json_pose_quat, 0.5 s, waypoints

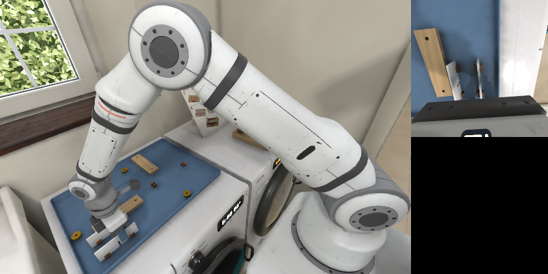R 504 331 894, -1 0 -100, -100 -3 1, 16. Base. Camera 78 351 1424, 61 -57 -54, -71 -70 -7
{"arm": {"position": [0.504, 0.331, 0.894], "rotation": [0.003, 0.718, -0.696, -0.001], "gripper": 0.016}, "base": [0.000, 0.000, 0.000]}

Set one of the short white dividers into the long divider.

{"arm": {"gripper": 0.000}}
